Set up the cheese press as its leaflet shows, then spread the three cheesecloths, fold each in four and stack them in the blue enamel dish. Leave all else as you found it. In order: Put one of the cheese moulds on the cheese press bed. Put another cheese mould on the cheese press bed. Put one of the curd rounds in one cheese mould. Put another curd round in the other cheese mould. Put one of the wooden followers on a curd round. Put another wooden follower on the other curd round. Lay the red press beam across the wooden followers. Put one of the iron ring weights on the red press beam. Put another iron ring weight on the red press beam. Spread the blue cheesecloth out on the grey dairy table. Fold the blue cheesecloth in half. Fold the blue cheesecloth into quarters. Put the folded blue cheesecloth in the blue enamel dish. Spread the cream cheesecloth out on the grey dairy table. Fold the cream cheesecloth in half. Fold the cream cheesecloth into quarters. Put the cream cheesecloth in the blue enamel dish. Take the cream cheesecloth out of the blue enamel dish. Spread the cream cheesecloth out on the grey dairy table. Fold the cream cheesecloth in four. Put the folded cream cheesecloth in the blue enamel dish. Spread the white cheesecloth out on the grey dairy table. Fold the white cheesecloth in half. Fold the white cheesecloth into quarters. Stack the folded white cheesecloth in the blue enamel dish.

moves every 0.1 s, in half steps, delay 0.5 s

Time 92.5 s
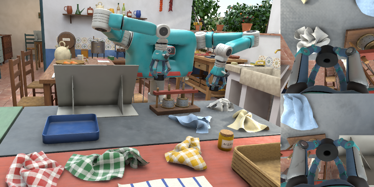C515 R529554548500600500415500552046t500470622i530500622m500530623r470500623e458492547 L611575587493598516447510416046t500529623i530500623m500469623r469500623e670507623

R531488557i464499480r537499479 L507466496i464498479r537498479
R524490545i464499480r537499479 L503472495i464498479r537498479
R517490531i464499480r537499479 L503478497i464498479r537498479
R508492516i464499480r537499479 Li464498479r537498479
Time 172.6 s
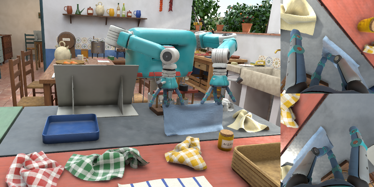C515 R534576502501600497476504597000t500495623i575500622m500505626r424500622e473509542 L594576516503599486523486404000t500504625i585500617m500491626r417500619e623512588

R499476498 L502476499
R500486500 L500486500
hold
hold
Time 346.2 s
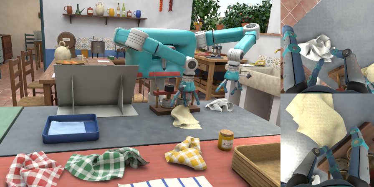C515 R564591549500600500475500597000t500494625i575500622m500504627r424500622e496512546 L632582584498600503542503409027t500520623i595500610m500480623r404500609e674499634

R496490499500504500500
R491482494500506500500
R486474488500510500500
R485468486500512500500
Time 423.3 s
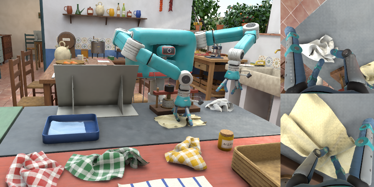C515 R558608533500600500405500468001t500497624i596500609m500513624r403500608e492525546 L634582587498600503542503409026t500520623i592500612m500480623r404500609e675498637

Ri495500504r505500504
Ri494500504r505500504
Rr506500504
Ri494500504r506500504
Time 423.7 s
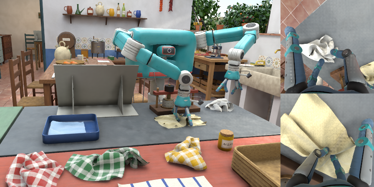C515 R557608533500600500405500468000t500499624i592500612m500512624r407500611e492525546 L634582587498600503542503409026t500520623i592500612m500480623r404500609e675498637

Ri494500503r506500504
Ri494500503r506500503
Ri494500503r506500503
R500498502i495500502
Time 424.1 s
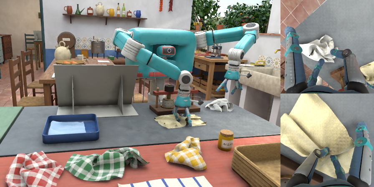C515 R557608533500600500405500468000t500499623i586500616m500512623r413500616e492525546 L634582587498600503542503409026t500520623i592500612m500480623r404500609e675498637

R500486502i496500502r504500502
R500470502
R500460502r503500501
R498464501
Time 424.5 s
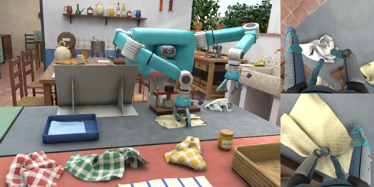C515 R557608533500600500405500468000t500499623i579500620m500512623r420500620e492525546 L634582587498600503542503409026t500520623i592500612m500480623r404500609e675498637

R498480501
hold
hold
R500484500
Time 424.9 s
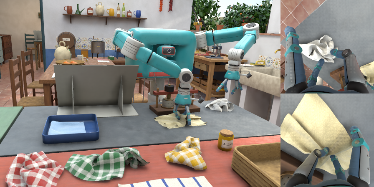C515 R557603533500600500405500468000t500499623i576500622m500512623r424500622e491522545 L634582587498600503542504409026t500520623i592500612m500480623r404500609e675498637

R500470500500502500500
R500456500
R498448501500502500500e497464497
R498444500500502500500
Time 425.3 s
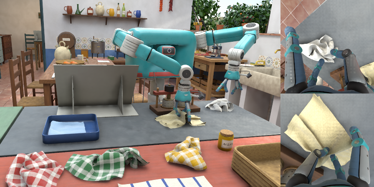C515 R557601533500600500405500468000t500499623i575500622m500512623r425500622e491521545 L634582587498600503542504409026t500520623i592500612m500480623r404500609e675498637

R500448500
R500466500
hold
hold
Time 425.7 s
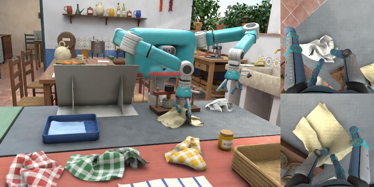C515 R557593533500600500405500469000t500499623i575500622m500512623r425500622e490515544 L634582587498600503542504409026t500520623i592500612m500480623r404500609e675498637

hold
hold
R498480501500502500500
R496460499
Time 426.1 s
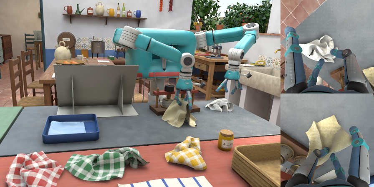C515 R557586533500600500405500470000t500499623i575500622m500512623r425500622e489511544 L634582587498600503542503409026t500520623i592500612m500480623r404500609e675498637

R495440497
R489430493500502500500
R474432487
R459444484500502500500
R442466477500502500500
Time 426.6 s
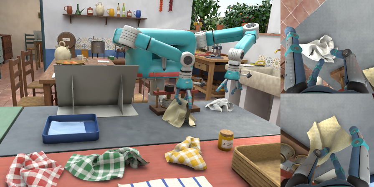C515 R557582532500600500404500470000t500499623i575500622m500512623r425500622e488509544 L634582587498600503542504409026t500520623i592500612m500480623r404500609e675498637

R432482475500504500500
R428492474
R428496474
R428498476500502500500
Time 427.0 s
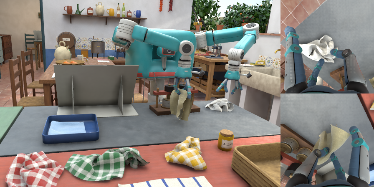C515 R552569530500600500404500472000t500499623i575500622m500512623r425500622e482501544 L634582587498600503542504409026t500520623i592500612m500480623r404500609e675498637

R428498476500504500500
R428496474
R430496475500502502500
R430498475e450492512
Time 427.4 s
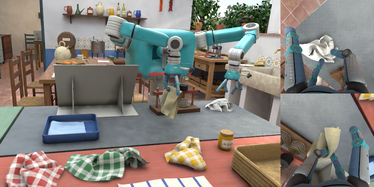C515 R537567524500600500404500473000t500499623i575500622m500512623r425500622e468500544 L634582587498600503542504409026t500520623i592500612m500480623r404500609e675498637

R428498476500502500500
R427498478500502500500
R427500478
R427500478
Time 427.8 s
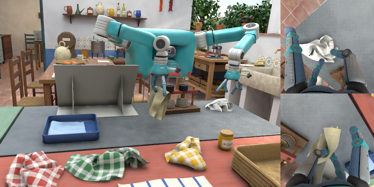C515 R521567518500600500403500475000t500499623i575500622m500512623r425500622e456500545 L634582587498600503542504409026t500520623i592500612m500480623r404500609e675498637

R429502478
R429502480
R427502480
R427502480
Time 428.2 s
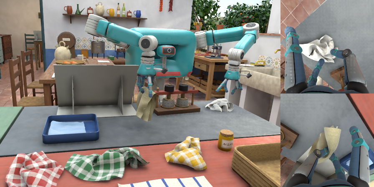C515 R506568513500600500403500476000t500499623i575500622m500512623r425500622e445499549 L634582587498600503542504409026t500520623i592500612m500480623r404500609e675497637

R427504480
R427504480500502500500
R432504483
R457500489
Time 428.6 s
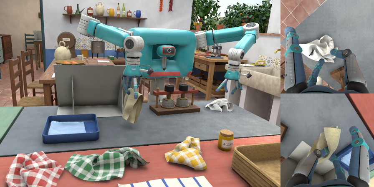C515 R490568508500600500403500476000t500499623i575500622m500512623r425500622e435500553 L634582587498600503542504409026t500520623i592500612m500480623r404500609e675497637

hold
hold
hold
hold
